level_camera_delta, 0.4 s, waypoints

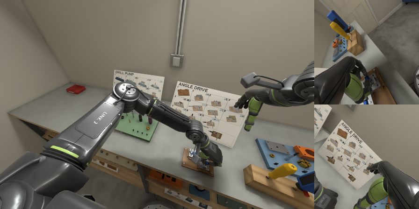R 314 279 269, 0 100 0, 30 0 95, 96, tips 15 -12 123, 21 106 124, 4 106 125, -13 107 122, -28 104 102. L 239 541 204, -1 100 0, -94 -1 33, 2, tips 18 -34 106, 19 -58 108, 7 -44 65, -10 -42 57, -22 -42 52. Base. Head 18 40. Camera 593, 0 64 77, 100 0 0

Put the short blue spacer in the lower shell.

R500500500 L498500501500500500498t501496498i500503498m500500500r500500500l501501500 B500500500
